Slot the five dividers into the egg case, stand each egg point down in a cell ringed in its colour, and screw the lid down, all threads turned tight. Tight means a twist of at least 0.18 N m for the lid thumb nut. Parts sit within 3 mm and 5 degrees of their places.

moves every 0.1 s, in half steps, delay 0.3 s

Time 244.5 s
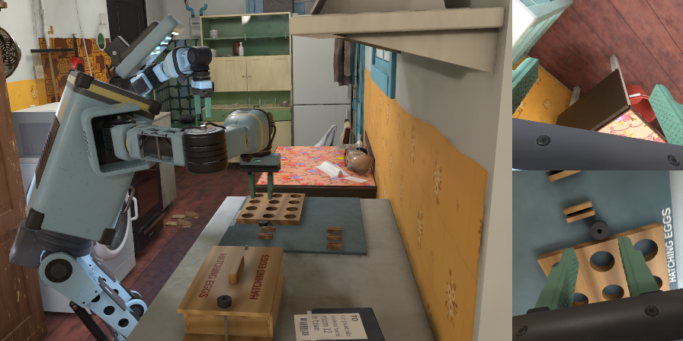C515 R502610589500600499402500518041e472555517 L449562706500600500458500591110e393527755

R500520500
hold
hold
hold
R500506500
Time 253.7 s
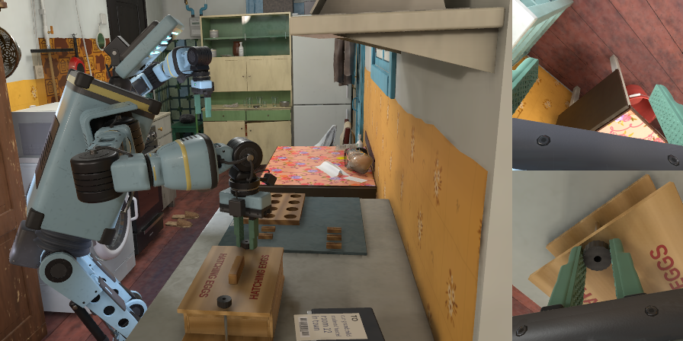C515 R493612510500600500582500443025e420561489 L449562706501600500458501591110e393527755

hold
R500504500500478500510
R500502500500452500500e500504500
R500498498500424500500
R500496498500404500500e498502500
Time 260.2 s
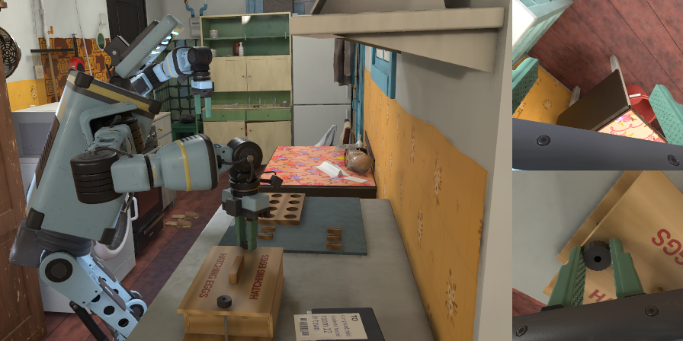C515 R493612510500600500567500426025e419562489 L449562706500600500458500591110e393527755

R500500498500478500510
R500500498500452500509
R500500500500424500500e500500500
R500500502500402500500
R500500500500394500500e500500500
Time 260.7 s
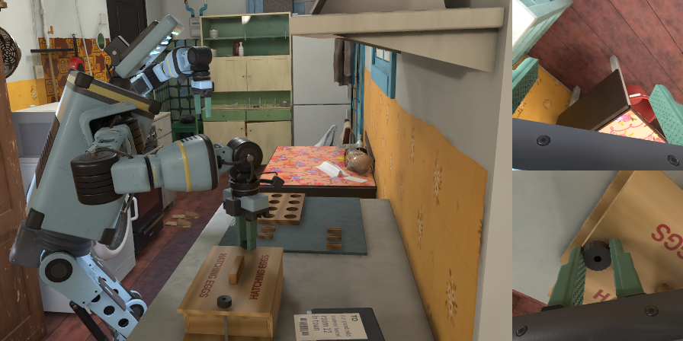C515 R493612510500600500567500426029e419562489 L449562706500600500458501591110e393527755

R500500500500394500500
R500500500500392502500e500502500
R500500500500392502500
R500500500500392500500
R500500500500394500500e500498500
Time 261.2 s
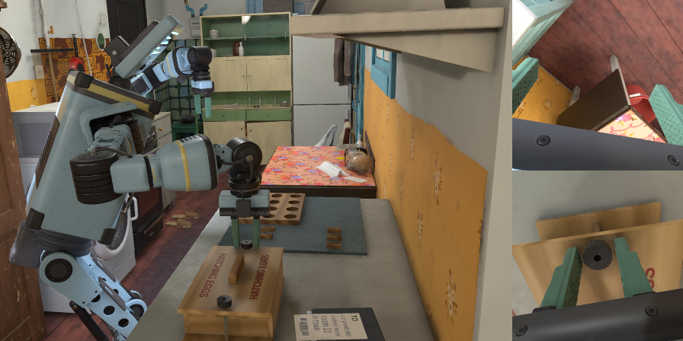C515 R493612509500600500600500504034e419561489 L449562706501600500458501591110e393527755

R500500500500392502500
R500500500500392502500e502502500
R500500500500392502500
R500500500500394500500e500498500
R500500500500394500500
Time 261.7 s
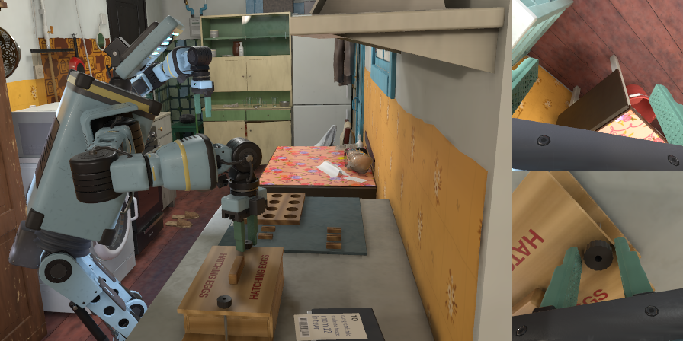C515 R493612509500600500550500587034e419561489 L449562706501600500458501591110e393528755

R500500500500392500500e498502500
R500500500500392502500
R500500500500394502500e502502500
R500498500500392500500
R500500500500392500500e500498500
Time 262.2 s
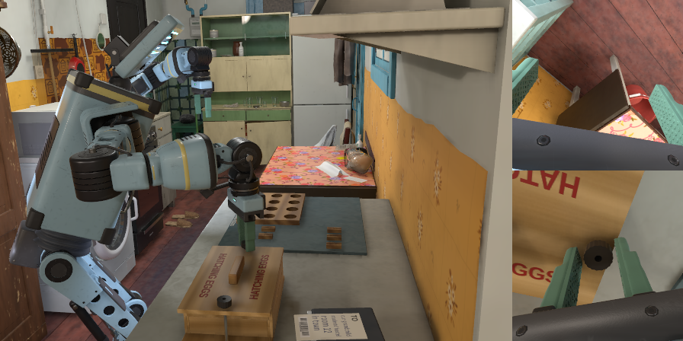C515 R493612509500600500453500588034e419561489 L449562706501600500458501591110e393527755

R498502500498394502500
R500500500500394502500e500502500
R500500500500392500500
R500500500500392500500e498502500
R500500500500392502500
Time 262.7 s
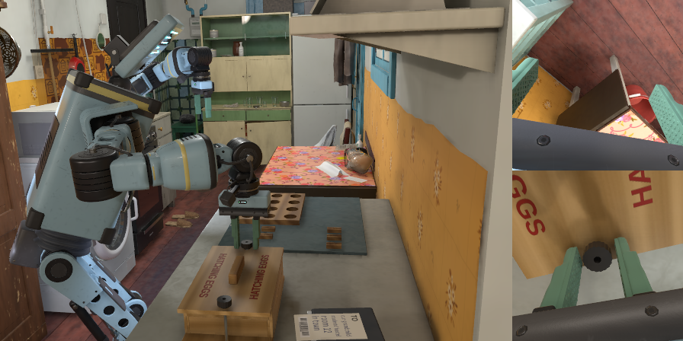C515 R493612509500600500400500507034e419560489 L449562706500600500458500591110e393527755

R500500500500394502500
R500500500500394500500e500500500
R500500500500396500500
R500500500500414500500
R500500500500442502485e500506500
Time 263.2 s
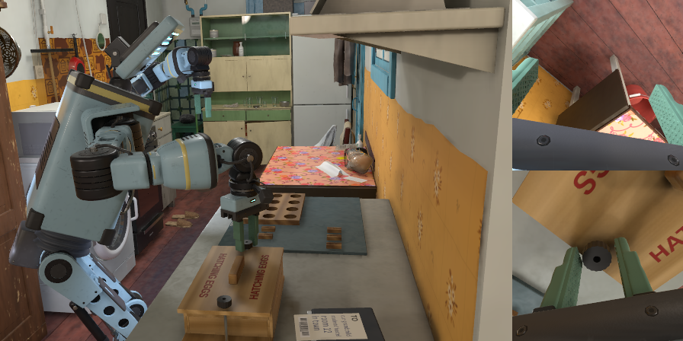C515 R493612509500600500441500419034e419559489 L449562706501600500458500591110e393528755

R500500500500490500500
R502500500500536500500
R502500500500574500500
R500500500500598498500e500500500
R500500500500606498491
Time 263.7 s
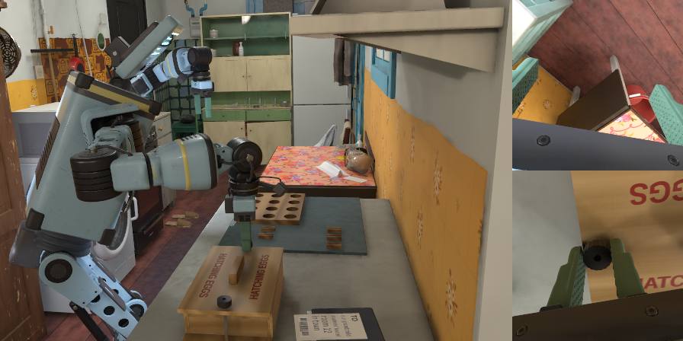C515 R493612510500600500498500400025e419560489 L449562706500600500458500591110e393528755

R500500498500606498500e500504500
R500500498500608498500
R500500498500608498500
R500500498500608500500e500502500
R500500498500608500500
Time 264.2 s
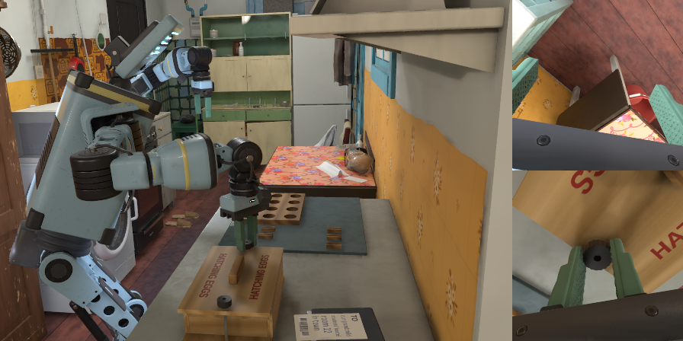C515 R493612510500600500423500436025e419560489 L449562706500600500458500591110e393527755

R500500498500608498500e498504500
R500500498500608498500
R500500498500606498500e500504500
R500500498498606500500
R500500498498608500500e502502500
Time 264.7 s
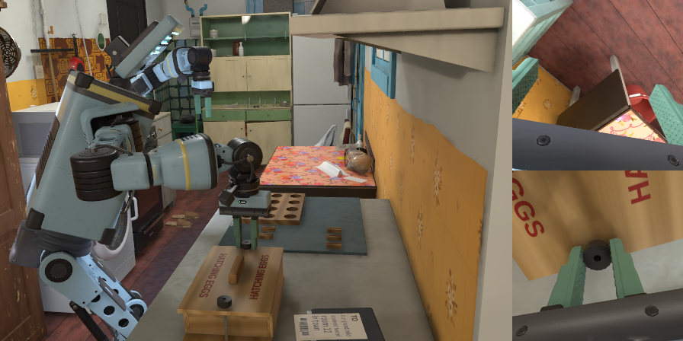C515 R493612510500600500405500532025e419560489 L449562706501600500458501591110e393528755

R500500498500608498500
R500500498500608498500
R498500498498608498500e498504500
R498500498498608500500
R498500500500606500500
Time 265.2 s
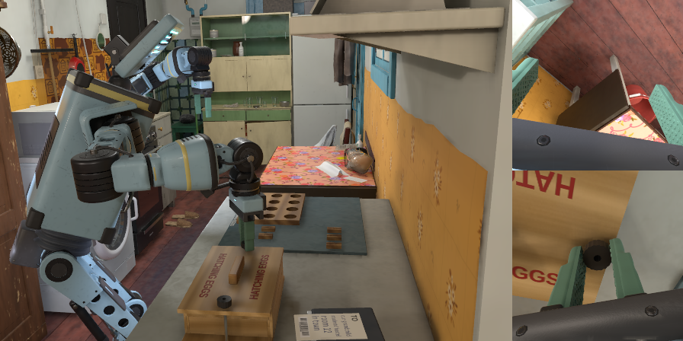C515 R493612510500600500476500597025e419561489 L449562706500600500458500591110e393527755

R500500500500606498500e500502500
R500500500500608498500
R500500500500608500500e502504500
R500500500500608500500
R500500500500608498500e498504500
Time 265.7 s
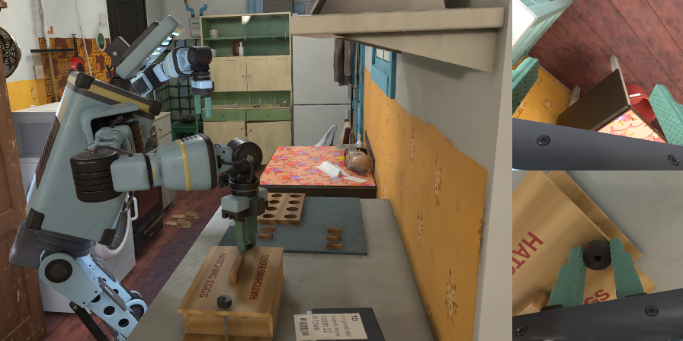C515 R493612510500600500569500572025e419561489 L449562706501600500458501591110e393528755

R500500500500606498500
R500500500500606498500
R500500500500604498500e500502500
R500500500498586498500
R500500500498562498500
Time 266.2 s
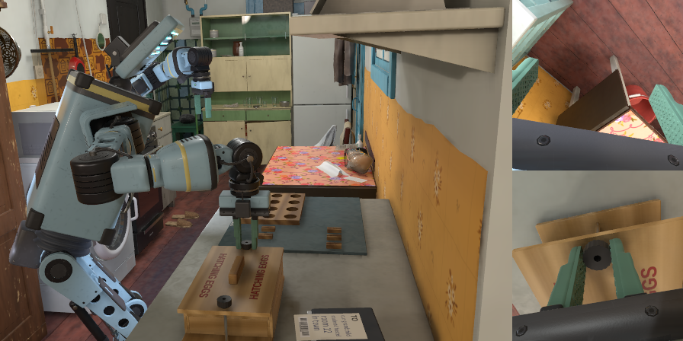C515 R493612509500600500598500479025e419562489 L449562706500600500458500591110e393528756

R500500500500532498500
R500500500500510500500
hold
hold
R500500500500478500510
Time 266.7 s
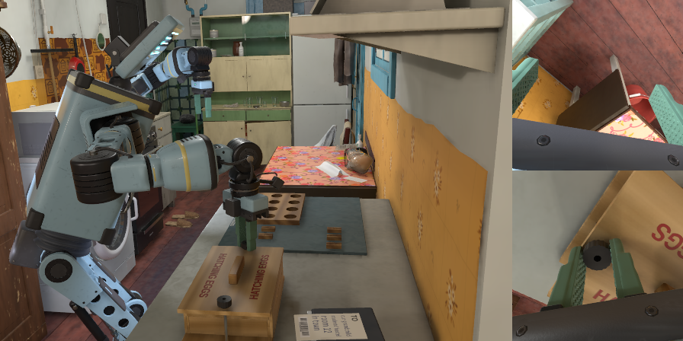C515 R493612510500600500563500423025e419561489 L449562706500600500458500591110e393527755

R500500500500452500509e500504500
R500500500500424500500
R500500500500404500500e500502500
R500500500500394502500
R500500500500392502500e500500500
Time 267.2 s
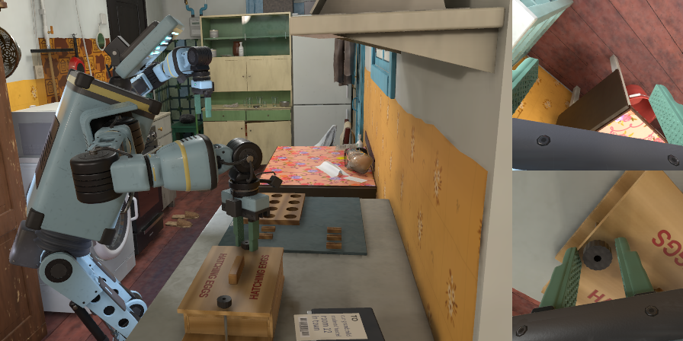C515 R493612510500600500575500434034e419562489 L449562706501600500458500591110e393527755

R500500500500392502500
R500498500500394500500e500500500
R500500500500394500500
R500502500500392502500e500502500
R500500500500392502500
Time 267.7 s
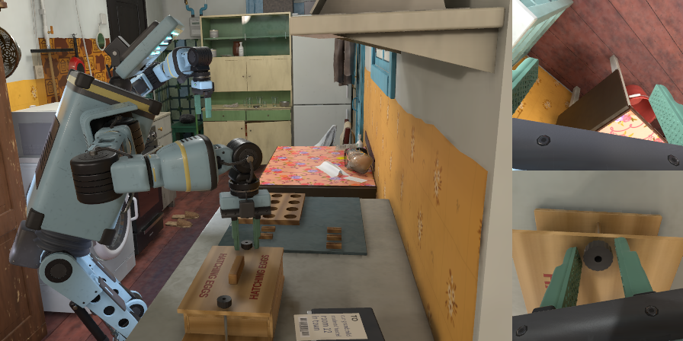C515 R493612510500600500597500524034e419561489 L449562706500600500458500591110e393528755

R500498500500394502500
R500500500500394502500e502500500
R500502500500392500500
R500500500500392500500
R500500500500392502500e502500500
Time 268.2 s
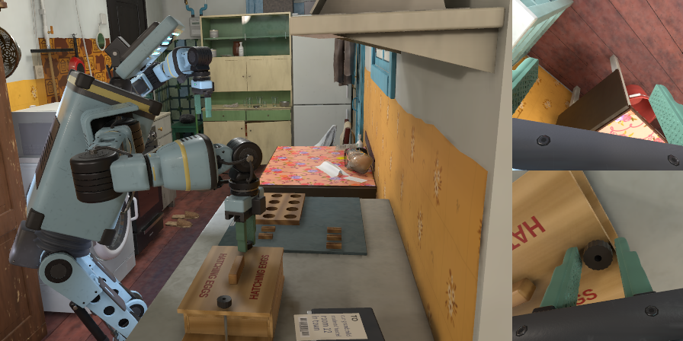C515 R493612509500600500532500595034e419561489 L449562706501600500458501591110e393528755

R500500500500394502500
R500500500500394500500e498502500
R500500500500392500500
R500500500500392502500
R500500500500394502500e502500500
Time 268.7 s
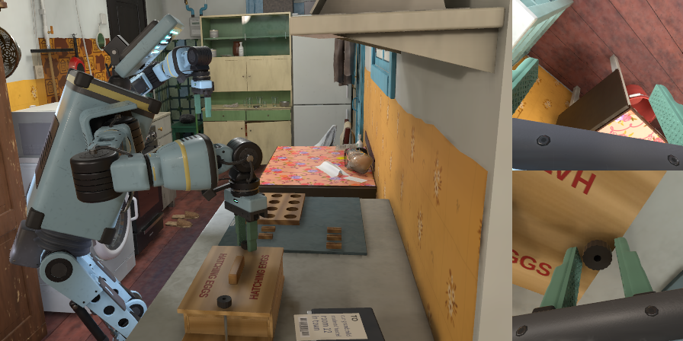C515 R493612510500600500436500577034e419561489 L449562706501600500458501591110e393527755

R500500500500394500500
R500500500500392500500e498504500
R500500500500392502500
R500500500500392502500
R500500500500394500500e500498500
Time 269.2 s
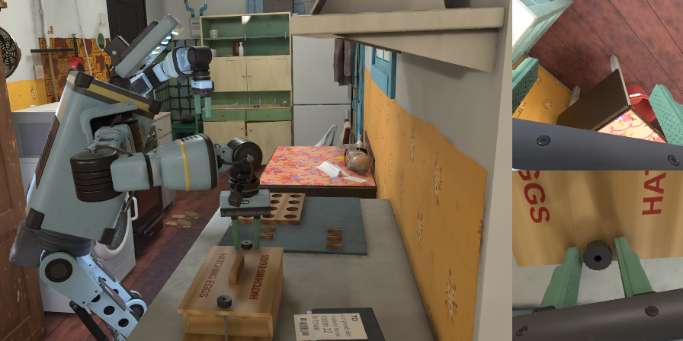C515 R493612510500600500401500488034e419560489 L449562706501600500458500591110e393527755

R500500500500394500500
R500500500500396500500e500502500
R500500500500414500500
R500500500500442500484
R500500500500490500500
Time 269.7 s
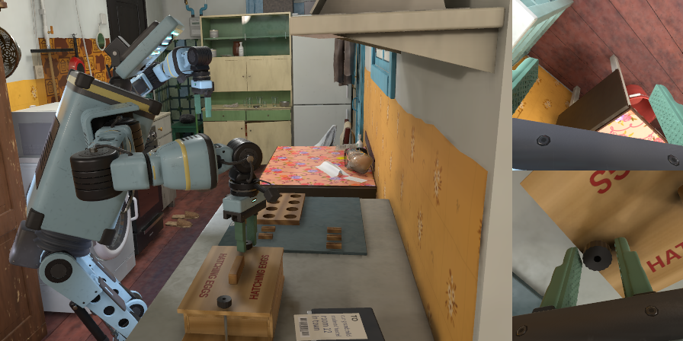C515 R493612509500600500458500409034e419560489 L449562706501600500458500591110e393528755

R500500500500536500500
R500500500500574500500e500506500
R500500500500596498500
R500500500500606498492
R500500500500608500500e502500500
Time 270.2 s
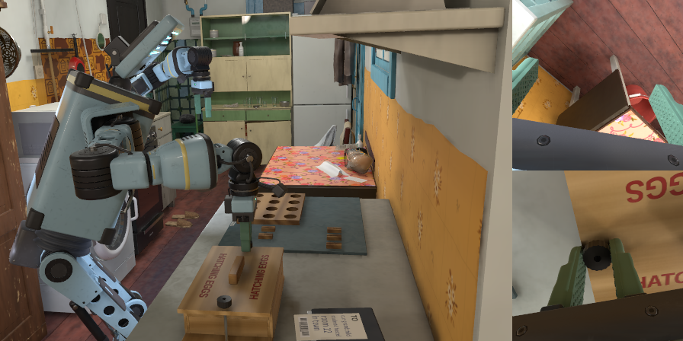C515 R493612510500600500488500401025e419559489 L449562706500600500458500591110e393527755

R500500500500608500500
R500500500500608498500e498508500
R500500498500608498500
R500500498500606498500
R500500498500606498500e500500500
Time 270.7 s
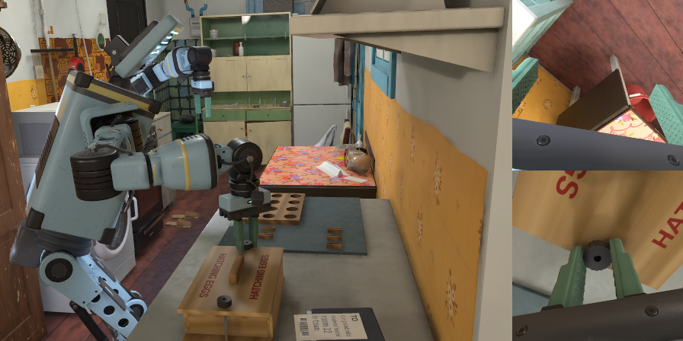C515 R493612510500600500412500453025e419560489 L449562706501600500458501591110e393527755

R500500498500608498500
R500500498500608498500e500504500
R500500498498608498500
R500500498498608498500e500500500
R498500498500608498500
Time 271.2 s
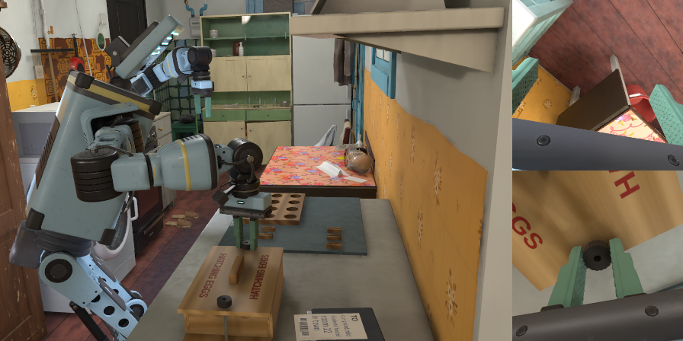C515 R493612510500600500413500550025e419560489 L449562706501600500458500591110e393527755

R498500500500608498500e498506500
R498500500498606498500
R498500500498606500500
R498500500500608500500e500504500
R498500500500608498500
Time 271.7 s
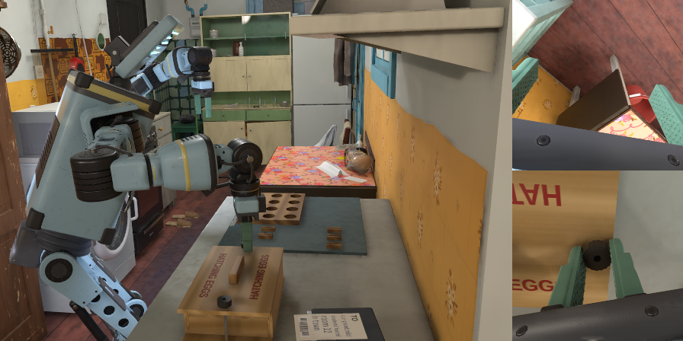C515 R493612510500600500497500600025e419561489 L450562706500600500458500591110e393527755

R498500500500608498500
R498500500500606500500e500502500
R500500500500606500500
R500500500500608498500e500506500
R500500500500608498500
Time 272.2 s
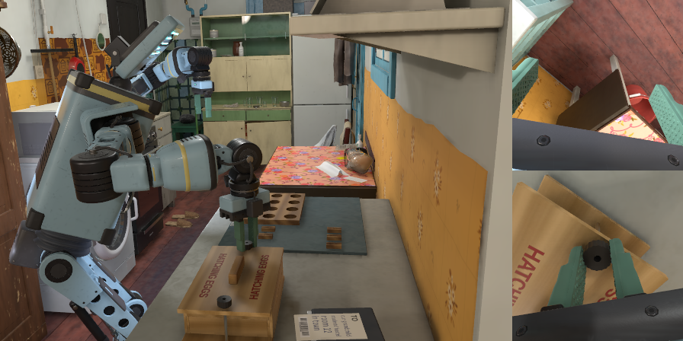C515 R493612509500600500583500556025e419561489 L450562706500600500458500591110e393527755

R500500500500608498500e500502500
R500500500500604498500
R500500500500584498500
R500500500498562498500e500504500
R500500500498534498500
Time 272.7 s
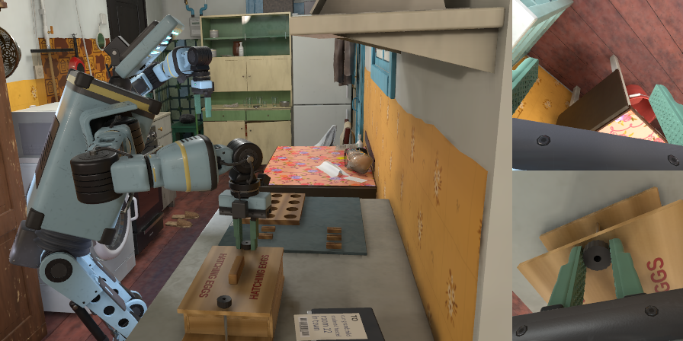C515 R493612509500600500592500460025e419562489 L449562706500600500458500591110e393527755

hold
hold
R500500500500478500510
R500498500500454500500
R500498500500428500500e500502500
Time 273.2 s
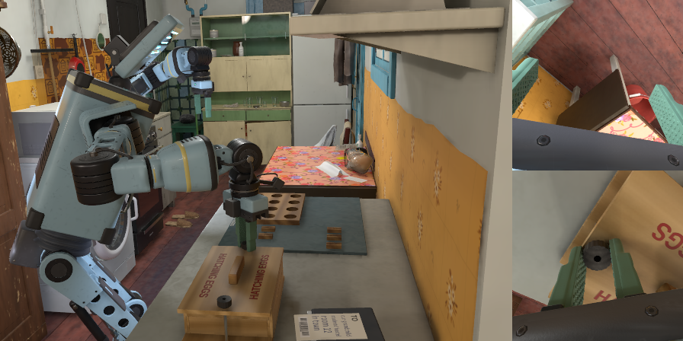C515 R493612510500600500563500422025e419562489 L449562706500600500458500591110e393527755

R500500500500408500500
R500500500500400500500
R500500500500400500500e500500500
R500500500500398502500
R500500500500398502500e500502500
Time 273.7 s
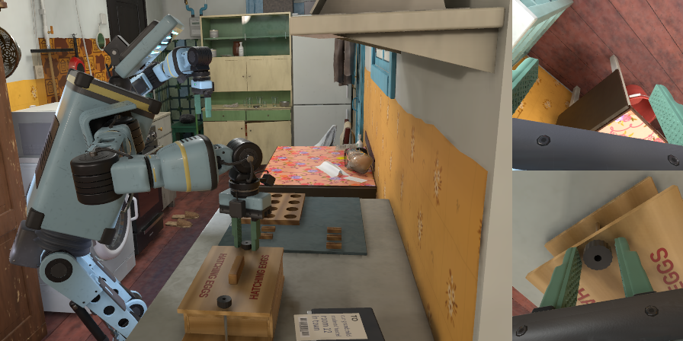C515 R493612510500600500593500462035e419562489 L449562706500600500458500591110e393527755

R500500500500398502500
R500500500500398500500
R500500500500398500500e500500500
R500500500500398502500
R500500500500400502500e500504500
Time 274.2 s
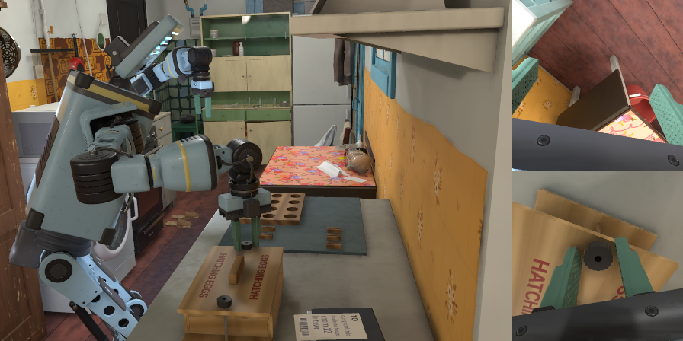C515 R493612510500600500584500554035e419561489 L449562706500600500458500591110e393528755

R500500500500400502500
R500500500500398502500
R500500500500398500500e500498500
R500500500500398500500
R500500500500398502500e500504500
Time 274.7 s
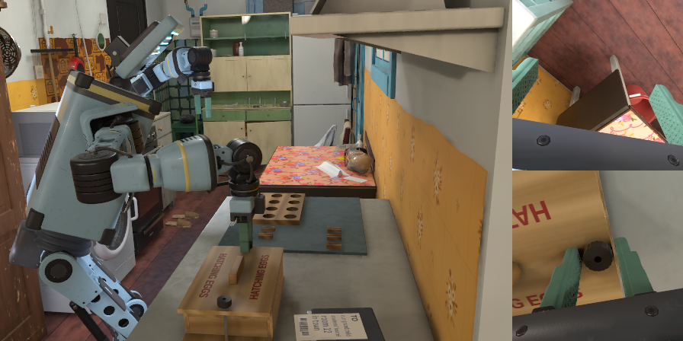C515 R493612510500600500505500600035e419561489 L449562706500600500458500591110e393528755

R500500500500398502500
R500500500500398500500
R500500500500400500500e500498500
R500500500500400502500
R502500500500398502500e502502500
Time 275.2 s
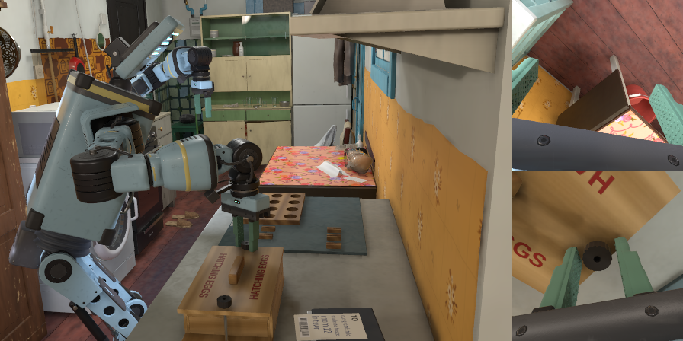C515 R493612510500600500421500561035e419561489 L449562706500600500458500591110e393528755

R500500500500402500500
R500500500500420500500
R498502500500446500484
R500500500500490500500
R500500500500534500500e500504500
